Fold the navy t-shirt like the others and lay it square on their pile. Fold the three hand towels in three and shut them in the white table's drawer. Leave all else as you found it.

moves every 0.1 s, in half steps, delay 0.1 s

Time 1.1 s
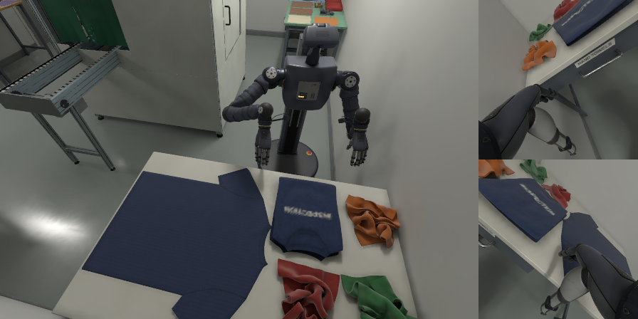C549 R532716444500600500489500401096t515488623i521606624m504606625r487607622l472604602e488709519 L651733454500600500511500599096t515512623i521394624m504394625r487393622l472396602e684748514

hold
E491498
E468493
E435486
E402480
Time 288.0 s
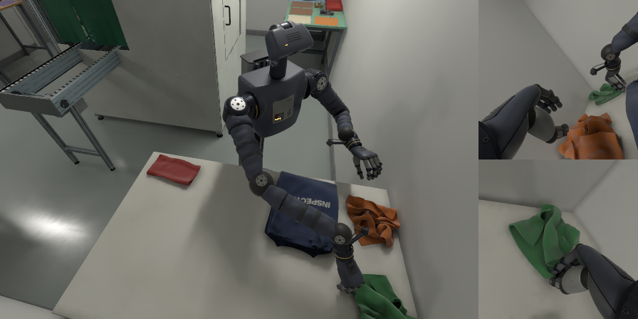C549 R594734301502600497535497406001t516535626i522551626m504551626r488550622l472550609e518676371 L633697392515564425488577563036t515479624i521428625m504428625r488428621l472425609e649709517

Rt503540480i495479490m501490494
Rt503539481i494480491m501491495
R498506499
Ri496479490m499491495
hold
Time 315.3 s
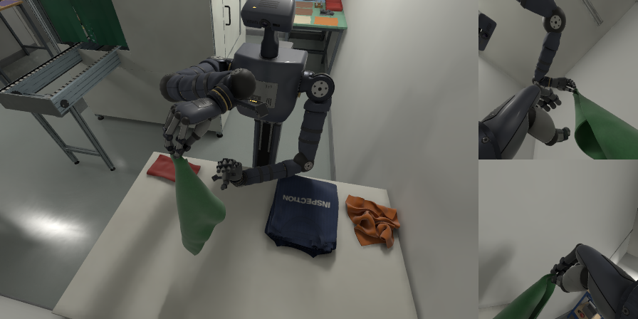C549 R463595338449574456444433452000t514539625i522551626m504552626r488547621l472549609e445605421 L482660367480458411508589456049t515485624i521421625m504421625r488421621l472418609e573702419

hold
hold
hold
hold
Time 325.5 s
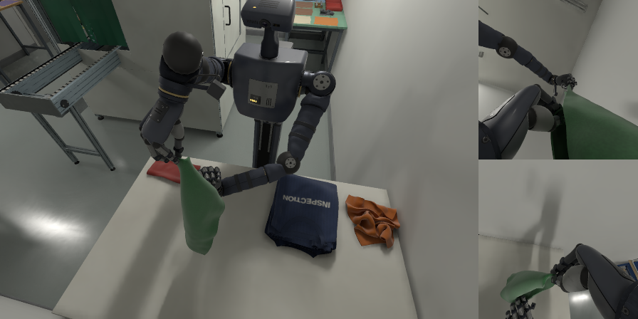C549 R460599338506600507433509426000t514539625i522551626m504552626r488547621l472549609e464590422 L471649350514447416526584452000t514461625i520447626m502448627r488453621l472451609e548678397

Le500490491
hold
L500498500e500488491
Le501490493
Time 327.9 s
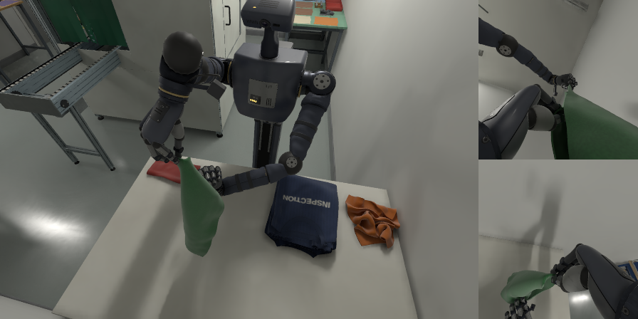C549 R460599338505600506434508426000t514539625i522551626m504552626r488547621l472549609e462591422 L472648351513448415524584452000t518459625i520446626m503451626r488453621l472451609e550675394

R494502505497492503500 L525490511507518506500
R495502504497490503500 L526490508507520506500
R496502502495490504500 L527490505507520506500
R495504503495490503500 L528488503508518507500
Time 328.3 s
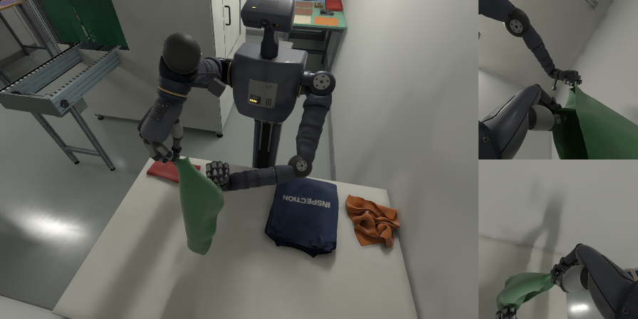C549 R459600339502600503439504421000t514539625i522551626m504552626r488547621l472549609e454593423 L477646353502454411515588454000t518459625i520446626m503452626r488453621l472451609e559676391

R495504503495490503500 L527488501508518507500
R495502503495490503500 L525488497509522505500
R495502503493490503500 L526486495512524501500
R497504503493490503500e464510512 L530486493513524500500
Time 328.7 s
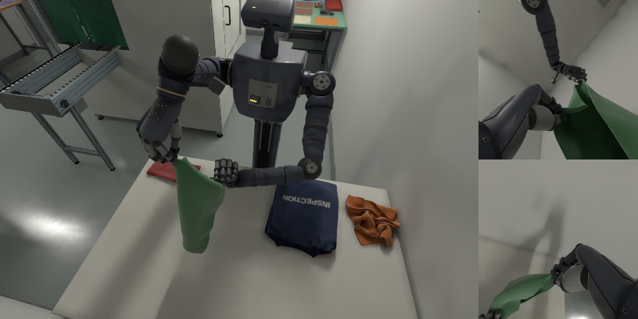C549 R457601339500600499445499417000t514539625i522552626m504552626r488547621l472549609e448596424 L482644353491459409504591459000t518458625i520446626m503452626r488453621l472451609e568676388

R497504503491488504500 L530486493512524501500
R495504504491488504500 L529486491512526501500
R495504503491488504500 L529486487512526501500e557478485
R496504502493490503500 L530486484513524500500e557474485
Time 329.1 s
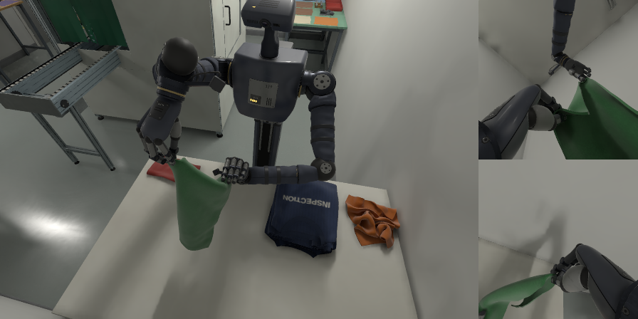C549 R457602339497600493452492413000t514539625i523552626m504552626r488547621l472549609e440598426 L487641351474468409497594467000t518458625i520446627m503453625r488453621l472451609e580674386

R497504503493490503500 L531486481513524500500
R497506503492488506500 L531486481513526500500
R497504503492488506500 L528486480512524501500m502509495
R497502503 L518490487507514501500
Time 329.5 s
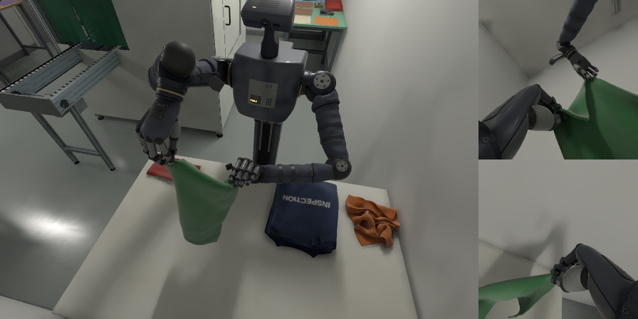C549 R456603339494599486460485410000t514539625i523552626m504552626r488547621l472549609e435602428 L493639347457476413492597478000t518458625i520446627m503453625r488453621l472451609e592669383

hold
L500500500
hold
hold
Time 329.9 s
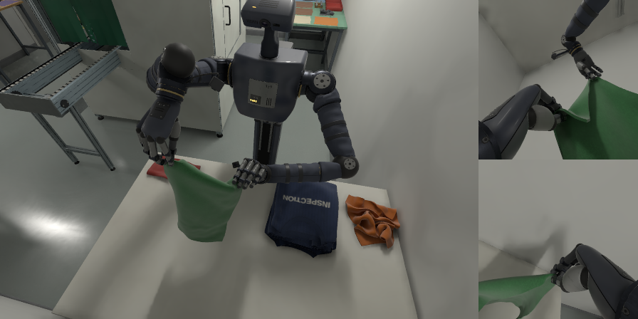C549 R455603340493598484463483409000t514539625i523552626m504552626r488547621l472549609e433603429 L495637346452479415490598482000t518458625i520446627m503453625r488453621l472451609e596667383

hold
hold
hold
hold
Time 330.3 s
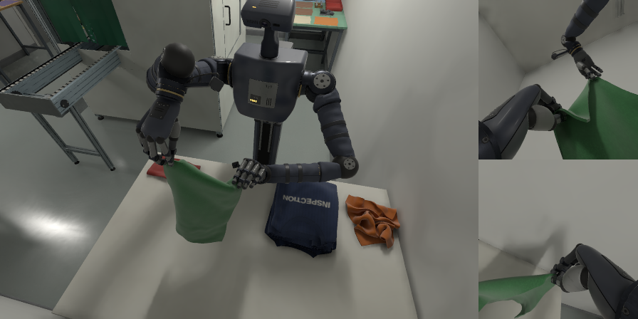C549 R455603340493599484463483409000t514539625i523552626m504552626r488547621l472549609e433603429 L495637346452479415490598482000t518458625i520446627m503453625r488453621l472451609e596667383

hold
hold
hold
hold
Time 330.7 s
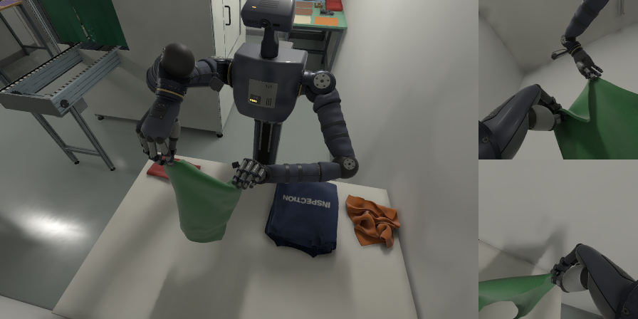C549 R455603340493599484462483409000t514539625i523552626m504552626r488547621l472549609e433603429 L495638346452479415490598482000t518458625i520446627m503453625r488453621l472451609e596667383

hold
hold
hold
hold
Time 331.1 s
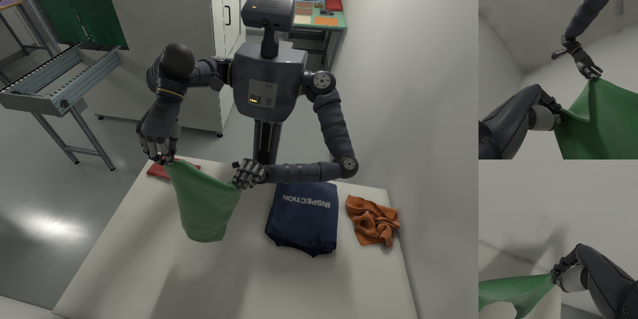C549 R455603340493599484463483409000t514539625i523552626m504552626r488547621l472549609e433603429 L495638346452479415490598482000t518458625i520446627m503453625r488453621l472451609e596667383

hold
hold
hold
hold
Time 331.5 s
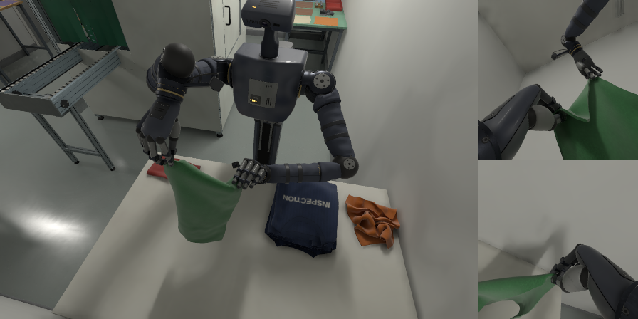C549 R455603340493599484463483409000t514539625i523552626m504552626r488547621l472549609e433603429 L495638346452479415490598482000t518458625i520446627m503453625r488453621l472451609e596667383

hold
hold
hold
hold
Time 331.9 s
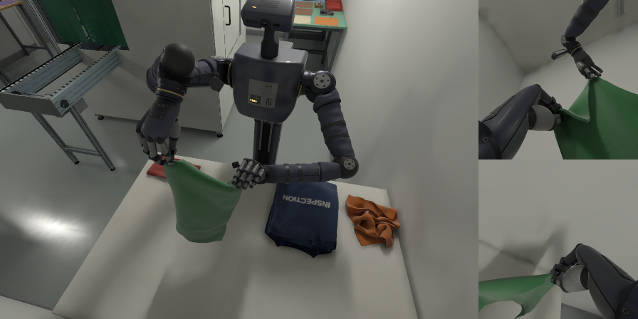C549 R455603340493599484462483409000t514539625i523552626m504552626r488547621l472549609e433603429 L495638346452479415490598482000t518458625i520446627m503453625r488453621l472451609e596667383

hold
hold
hold
hold
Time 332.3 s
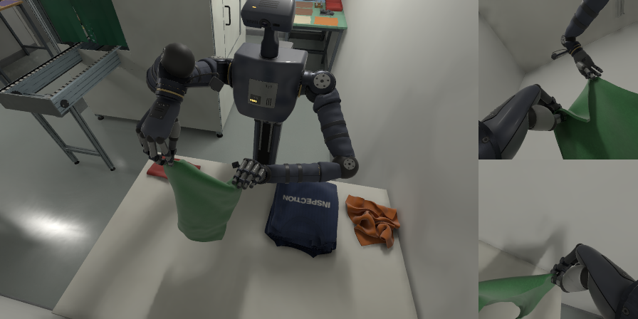C549 R455603340493599484462483409000t514539625i523552626m504552626r488547621l472549609e433603429 L495638346452479415490598482000t518458625i520446627m503453625r488453621l472451609e596667383

hold
hold
hold
hold
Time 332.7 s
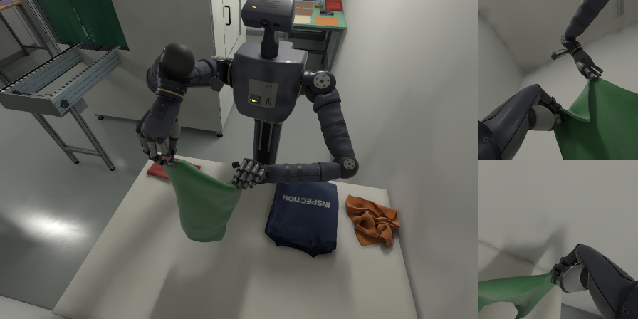C549 R455603340493599484462483409000t514539625i523552626m504552626r488547621l472549609e433603429 L495638346452479415490598482000t518458625i520446627m503453625r488453621l472451609e596667383

hold
hold
hold
hold
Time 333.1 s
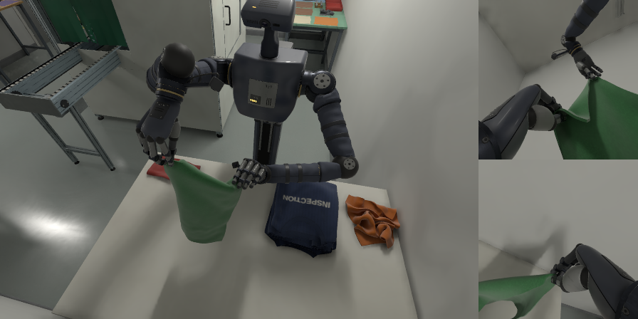C549 R455603340493599484462483409000t514539625i523552626m504552626r488547621l472549609e433603429 L495638346452479415490598481000t518458625i520446627m503453625r488453621l472451609e596667383

hold
R496506495498496501500 L501498493513502494500
R494512492496494502500 L502496486523502487500
R491514491494492501500 L503494483527502483500
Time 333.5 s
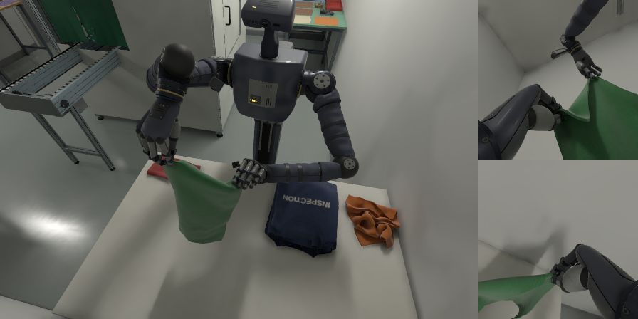C549 R455604339493598484463482409000t514539625i523552626m504552626r488547621l472549609e432603429 L495638345452483414491598485000t518458625i520446627m503453625r488453621l472451609e597667383

R491514491494492501500 L501494484527502483500
R490514489496492502500 L499494483527502483500e518472492
R490516489496492502500 L498496481527502483500e515470489
R489516490496492500500 L498496481528502485500t501466482e513470490
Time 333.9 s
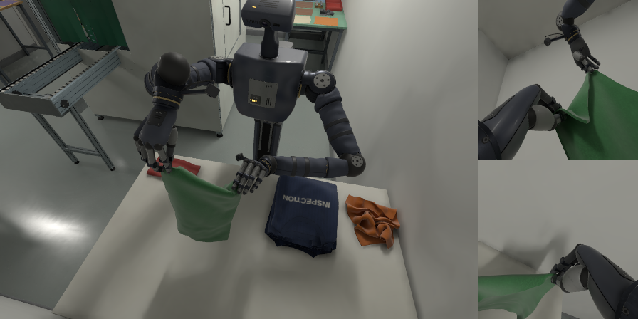C549 R453607337493598480469479407000t514539625i523552626m504552626r488547621l472549609e430607429 L495637341450506414503600505000t518457625i520445627m503453625r488453621l472451609e601662382

R489516490494492501500 L498498481528502485500e508470490
R489514490495492503500 L497494479526502484500
R489516490495492503500 L496496478526502484500
R489516490496492502500 L494496478528504485500
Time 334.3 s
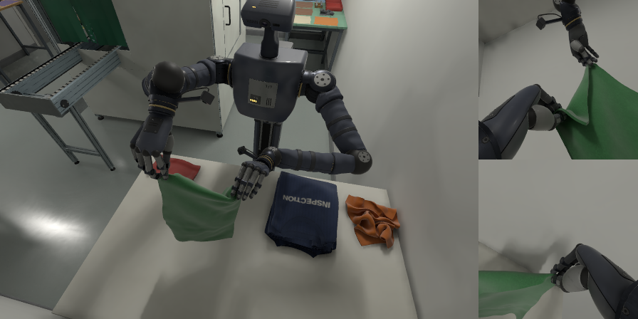C549 R451610334494597476475475406000t514539625i523552626m504552626r488547621l472549609e427610430 L495638337450529418515596524000t519457625i520444627m503454625r488453621l472451609e603656379

R489516490496492500500 L494498477527504483500
R487514491494492501500 L495496476523508483500
R485516491494492501500 L495498474519512484500
R485516491494490501500 L493500475517516485500
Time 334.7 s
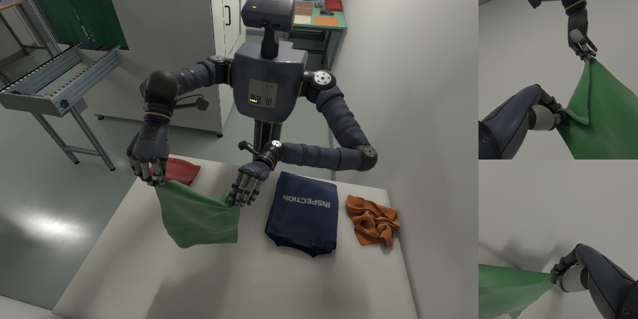C549 R448614332494596472480472406000t514539625i523552626m504552626r488547621l472549609e425614431 L493638332452549427528587540000t519457624i520444627m503454625r488453621l472451609e604648377

R484516490494490501500 L490500474517516485500e507450492
R482516491494490501500 L489498472519516484500
R482516491494490501500 L489500472519516484500
R482518491496490500500 L489500472517516485500
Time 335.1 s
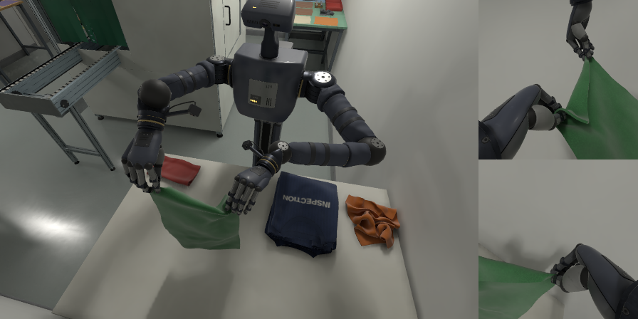C549 R445617330496595468487468406000t515539625i523552626m504552626r488547621l472549609e422618433 L491639327451563440542578547000t519456624i520444627m503454625r488453621l472451609e605638375

R482518491496492500500 L488500470517516485500
R484518490494492501500 L487500471517516485500
R483520488495490503500 L487502471517516485500
R483520488494490505500 L487502473513522490500
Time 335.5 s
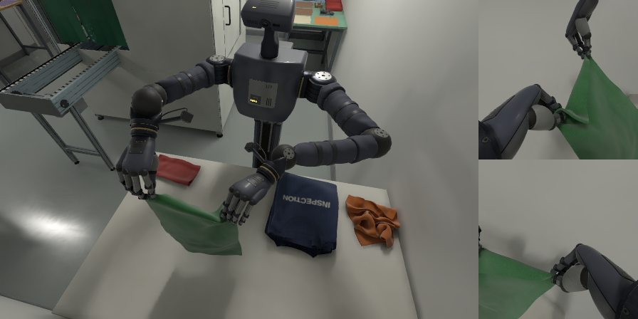C549 R442621327498593464494464407000t515539625i523552626m504552626r488547621l472549609e420622434 L488639321452575454556566551000t519456624i520443627m503454625r488453621l472451609e603627374

R484520490493490510500 L489502472506528495500
R488516492494492511500 L492504477501526497500i499525489
R492512493495494509500 L496500482500518500500
R493510494494496507500 L499500483502514499500
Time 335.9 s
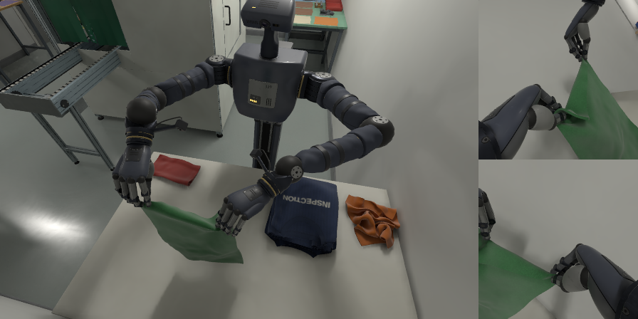C549 R438625325495592460502460408000t515539625i523552626m504552626r488547621l472549609e419625435 L486640315450580467567560543000t519456624i521443627m503454625r488453621l472451609e599616374

R493510494494496507500 L497498484502514499500e485504496
R490514493495494509500 L491500480501518497500e476552487
R486518489495492513500 L488502475501526497500e465582486
R489516490496494511500 L493506479500522500500e469568490
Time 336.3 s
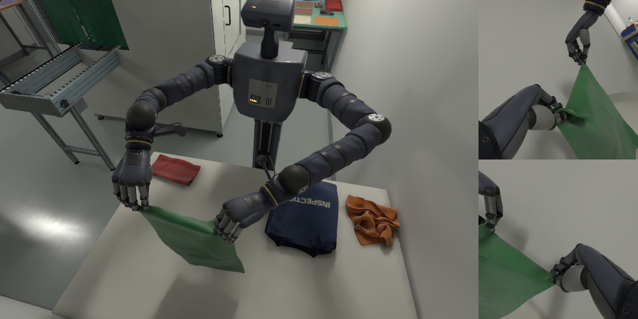C549 R436627323491590456508457410000t515539625i523552626m504552626r488547621l472549609e418627436 L485640312447581474572559536000t520456624i522443627m504455625r488453621l472451609e596617373

Le485534496
R501500502e496496502
hold
hold
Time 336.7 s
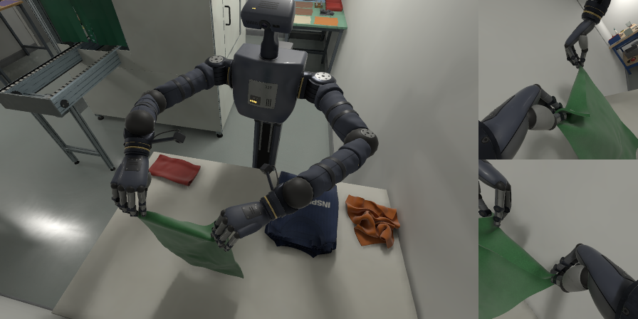C549 R435630322488588455513456411000t515539625i523552626m504552626r488547621l472549609e418629436 L483641309445581479576559529000t520456624i522443627m504455624r488453621l472451609e591626372

hold
hold
hold
R500500500 L500500500500502500500
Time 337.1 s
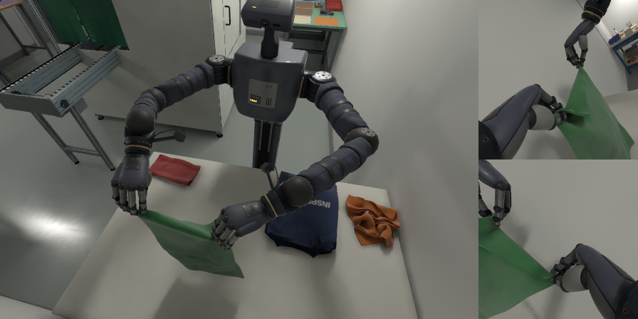C549 R435630322488588455513456411000t515539625i523552626m504552626r488547621l472549609e417628437 L483641309445581479575559529000t520456624i522443627m504455624r488453621l472451609e591626372

hold
R500500500 L500500500
hold
hold
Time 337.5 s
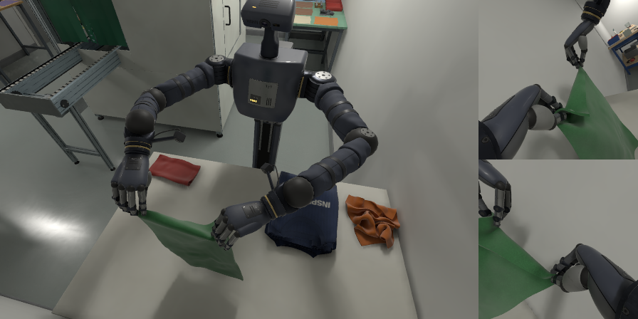C549 R435630322488588455512456411000t515539625i523552626m504552626r488547621l472549609e417628436 L483641309445581479576559528000t520456624i522443627m504455624r488453621l472451609e591626372

hold
hold
hold
hold
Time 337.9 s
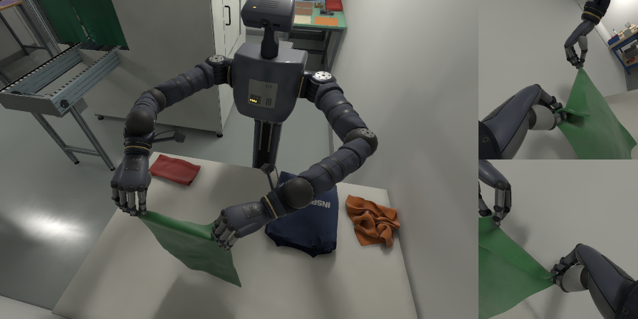C549 R435630322488588455512456411000t515539625i523552626m504552626r488547621l472549609e417628436 L483641309445581479576559528000t520456624i522443627m504455624r488453621l472451609e591626372

hold
hold
hold
hold
